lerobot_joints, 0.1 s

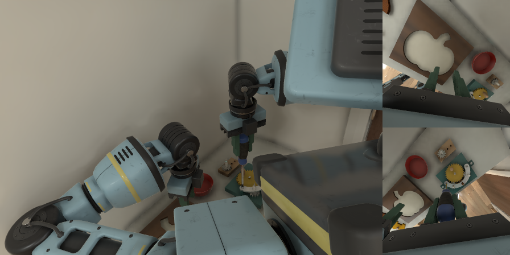R joints 128 -5 -93 73 -79 90 63, 485 96 191, 1 -1 -100, 24 -97 1, 29. L joints 91 62 -63 131 -101 98 -51, 403 269 117, 9 -1 -100, 90 -43 9, 33. Torso joints 404. Base. Camera -118 282 695, 83 -7 -56, -15 -98 -9
{"right_j1.pos": 127.7, "right_j2.pos": -4.5, "right_j3.pos": -93.2, "right_j4.pos": 73.3, "right_j5.pos": -79.2, "right_j6.pos": 89.6, "right_j7.pos": 63.5, "right_grip.pos": 26, "left_j1.pos": 91.4, "left_j2.pos": 62.2, "left_j3.pos": -63.1, "left_j4.pos": 131.0, "left_j5.pos": -100.9, "left_j6.pos": 97.8, "left_j7.pos": -50.5, "left_grip.pos": 30, "t1.pos": 404.5, "forward.pos": 0.0, "left.pos": 0.0, "turn_left.pos": 0.0}

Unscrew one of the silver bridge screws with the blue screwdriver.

{"right_j1.pos": 126.3, "right_j2.pos": -3.9, "right_j3.pos": -91.6, "right_j4.pos": 74.0, "right_j5.pos": -80.8, "right_j6.pos": 90.3, "right_j7.pos": 34.4, "right_grip.pos": 0, "left_j1.pos": 91.4, "left_j2.pos": 62.2, "left_j3.pos": -63.1, "left_j4.pos": 130.9, "left_j5.pos": -100.9, "left_j6.pos": 97.8, "left_j7.pos": -50.6, "left_grip.pos": 30, "t1.pos": 404.4, "forward.pos": 0.0, "left.pos": 0.0, "turn_left.pos": 0.0}
